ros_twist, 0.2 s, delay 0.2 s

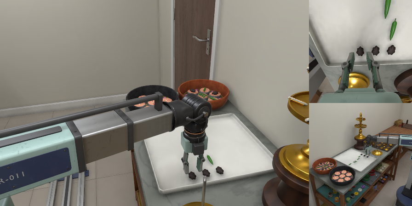R 272 -624 47, 0 0 -100, 0 -100 0, 34. Base. Camera -326 -384 647, 86 -17 -48, -21 -98 -3

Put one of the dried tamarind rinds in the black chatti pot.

twist: {linear: {x: 0.003, y: 0.000, z: -0.023}, angular: {x: 0.00, y: 0.00, z: 0.00}}
gripper: {position: 0.034}
cmd_vel: {linear: {x: 0.000, y: 0.000}, angular: {z: 0.00}}
